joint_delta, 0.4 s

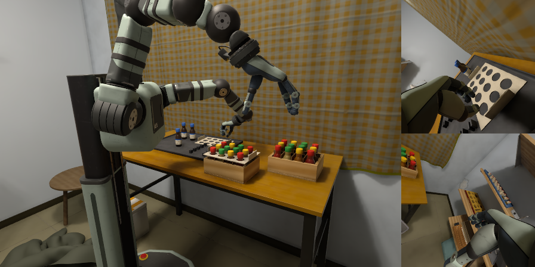R joints 166 -15 -45 110 -47 -25 0, 470 -305 379, 0 0 -100, 100 0 0, 81, tips 13 -10 103, 18 89 104, 3 90 105, -11 90 102. L joints 100 16 -24 62 50 -62 84, 376 566 76, -23 14 -96, 83 -48 -27, 13, tips 12 -26 104, 19 -52 105, 5 -52 105, -8 -34 55. Torso joints 676. Base. Camera 377 -825 472, -11 96 -27, 99 10 -4

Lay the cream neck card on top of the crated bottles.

L486505509490497506509500t500500500i500500500m500500500r500500500 B500500500
